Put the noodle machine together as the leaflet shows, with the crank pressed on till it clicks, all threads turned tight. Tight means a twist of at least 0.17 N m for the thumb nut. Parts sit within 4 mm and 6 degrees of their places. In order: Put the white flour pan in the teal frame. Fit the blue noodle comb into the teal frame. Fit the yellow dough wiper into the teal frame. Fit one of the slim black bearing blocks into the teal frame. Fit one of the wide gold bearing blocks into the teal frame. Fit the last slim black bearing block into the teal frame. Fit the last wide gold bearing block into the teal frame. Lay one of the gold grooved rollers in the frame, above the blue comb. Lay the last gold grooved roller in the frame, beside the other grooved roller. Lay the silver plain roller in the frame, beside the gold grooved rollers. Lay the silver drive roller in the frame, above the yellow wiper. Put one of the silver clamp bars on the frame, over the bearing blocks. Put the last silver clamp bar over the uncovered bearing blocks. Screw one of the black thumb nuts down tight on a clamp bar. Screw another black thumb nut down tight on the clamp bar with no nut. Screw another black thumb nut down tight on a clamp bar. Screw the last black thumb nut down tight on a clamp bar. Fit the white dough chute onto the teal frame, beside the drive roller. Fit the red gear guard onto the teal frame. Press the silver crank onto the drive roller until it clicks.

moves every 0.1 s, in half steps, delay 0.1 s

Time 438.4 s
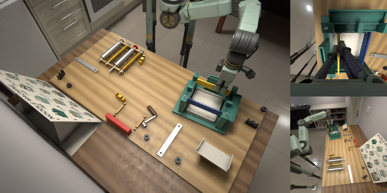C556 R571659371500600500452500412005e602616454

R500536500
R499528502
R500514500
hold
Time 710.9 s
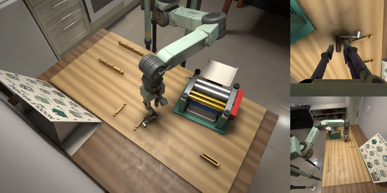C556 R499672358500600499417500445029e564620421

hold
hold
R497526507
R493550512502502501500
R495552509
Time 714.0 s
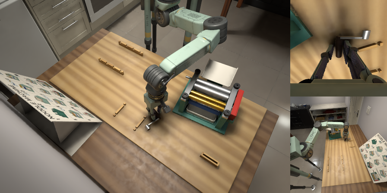C556 R503683356500600500416500446030e566624421

R496448492500530500500
R494462482501560498500
R492480475501578498500
R490494474502586501500
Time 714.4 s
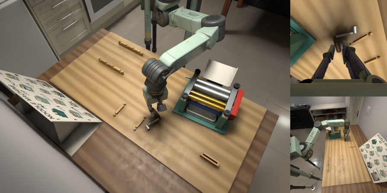C556 R502673353500600500404500474022e563622420

R490500474500590500500
R490500474500590500500
R490500474500588500500
R490500474500586500500
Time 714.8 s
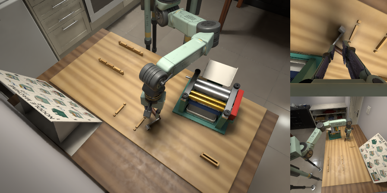C556 R500672348500600501408500539022e558625416

R492500478500574500500
R494500482499560502500
R496504489497542500500
R498510493498524499500
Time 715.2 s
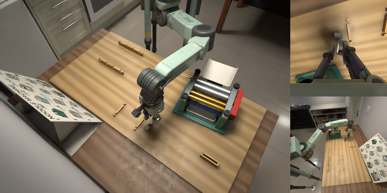C556 R498672343500600501439499579022e553628413

R498508496500510500500
R500502497500504500500
hold
hold
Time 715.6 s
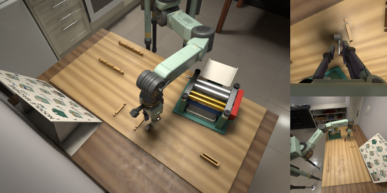C556 R498674343500600500446500584022e552629413

hold
hold
R499500502e498474509
Re496454515
Re492448516
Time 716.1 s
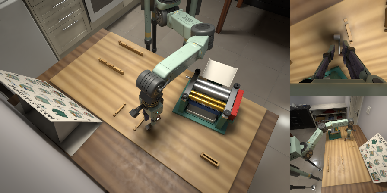C556 R498674343500600500446500584022e552627413

Re489452514
Re490464512
hold
hold
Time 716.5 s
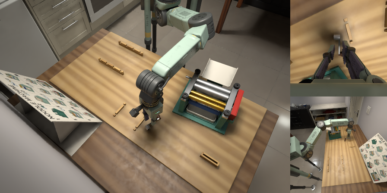C556 R498674343500600500446500584022e550617416

hold
R499528502e512528492
R499552504500502500500e519540490
R500554503
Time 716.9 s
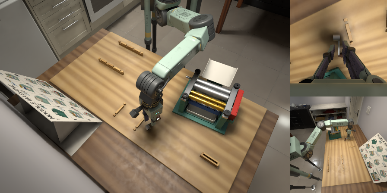C556 R497677343500600500446500584022e551618416

R500534500
R499516502
hold
hold
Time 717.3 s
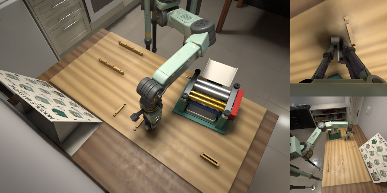C556 R497684343500600500446500584022e553623415

R500500500500500500478
hold
hold
hold
hold
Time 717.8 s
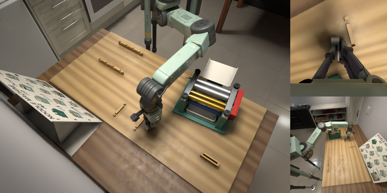C556 R497684343500600500446500584009e553623415

hold
hold
hold
hold
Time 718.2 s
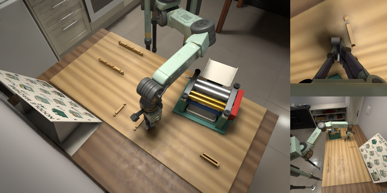C556 R497684343500600500446500584005e553623415

hold
R505474504500498500500
R508450512500496500500
R522434533500492500500e532482521
R536430555500486500500e555478534
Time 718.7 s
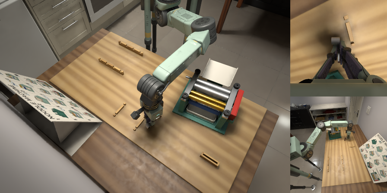C556 R498679344500600500445500584005e553620416

R547432566502482501500e564478542
R550434574503480500500e566482546
R550440574503480500500
R550442574503480500500
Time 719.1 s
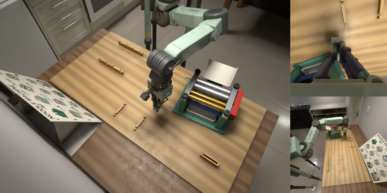C556 R507664358500600499435500576005e567616425

R551444577503480500500e556490551
R552448578503480500500e558500552
R557462582503478500500
R560476588503476500500
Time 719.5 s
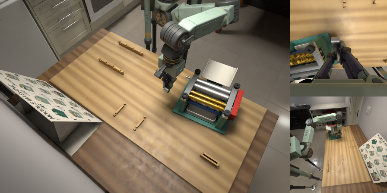C556 R517653372500600499426500567005e580612437

R559490589503476500500
R557502585503478500500e558516575
R542528562503484500500e548530552
R523550532503490500500
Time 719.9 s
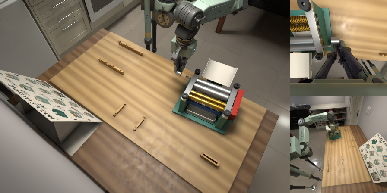C556 R531649393500600499414500552005e593612455

R510552513
R503540505
R500520500
hold
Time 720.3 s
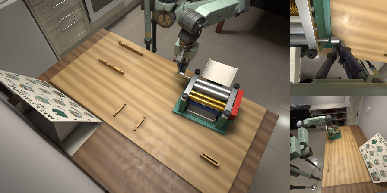C556 R534658398500600500412500548005e597617459

R500500500
hold
hold
hold
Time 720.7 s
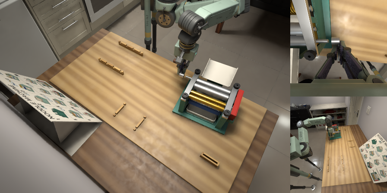C556 R534659398500600500412500548005e598617459

hold
R504500498
R508500496499498502500
R509500495
R509498495
R509500495
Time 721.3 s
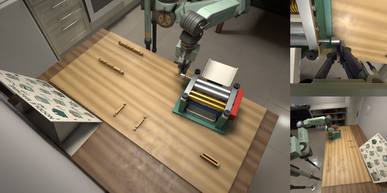C556 R535659397499600500412499547005e598618459

R508500496
R508500496
hold
R503500500
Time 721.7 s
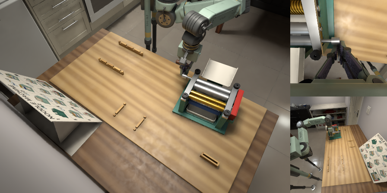C556 R537659396499600500412500547005e599618460

hold
hold
R504500498
R508500496
R509500495
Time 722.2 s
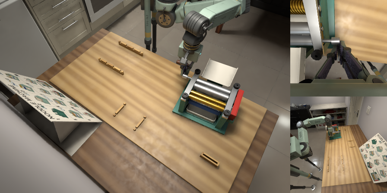C556 R538659396499600500412500547005e599619460

R511500493
R511500493
R512500494
hold
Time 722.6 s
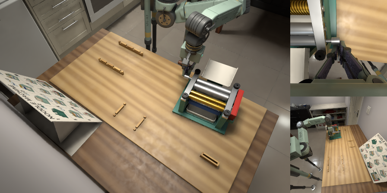C556 R539659395499600500412499548005e599619460

hold
R505500497
R500500500
R496500502
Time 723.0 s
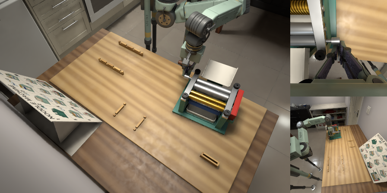C556 R539659395499600500412499548005e599619460

R492500504
hold
hold
R499500502
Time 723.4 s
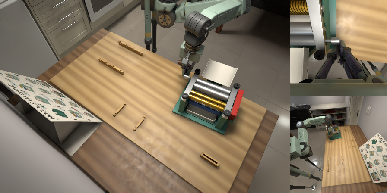C556 R539659395499600500412500547005e599619460

R503500500
hold
hold
R500500500500498500512
hold
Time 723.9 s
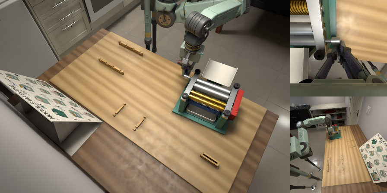C556 R539659395499600500412500547005e599619460

hold
hold
hold
hold
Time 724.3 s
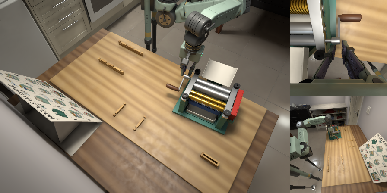C556 R539659395499600500412500547018e599619460

hold
hold
hold
hold
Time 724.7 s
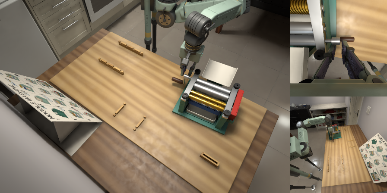C556 R539659395499600500412500547018e599619460

hold
R500476500
R500450500
R495424503
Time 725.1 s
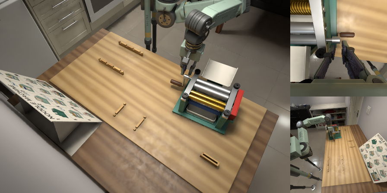C556 R539656395499600500412500547018e599618460

R488414506500500500540e480474486
R480416509500500500540e479482478
R477430512501500498540e479486478
R481448510501500498540e482492478
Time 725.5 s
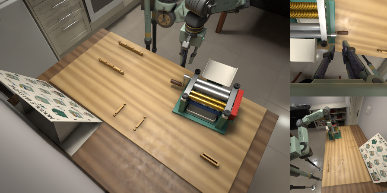C556 R536638397499600499412500547025e595612458

R487466507500500500540e490496484
R492484504500500500533
hold
hold
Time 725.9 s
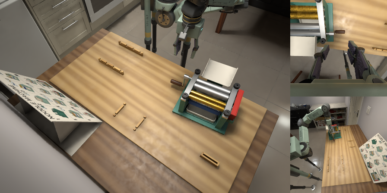C556 R533632398500600499412500547060e592611455

hold
hold
hold
hold
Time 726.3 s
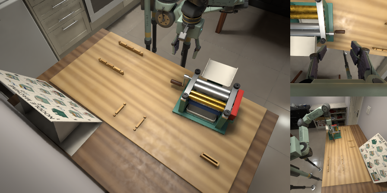C556 R533632398500600500412500547070e592611455

hold
hold
hold
hold
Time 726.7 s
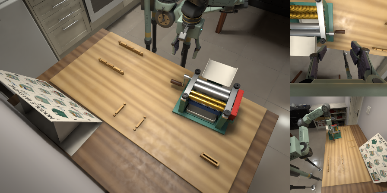C556 R533632398500600500412500547070e592611455

hold
hold
hold
hold
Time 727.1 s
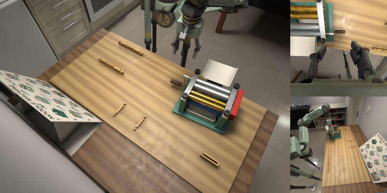C556 R533632398500600500412500547070e592611455

done
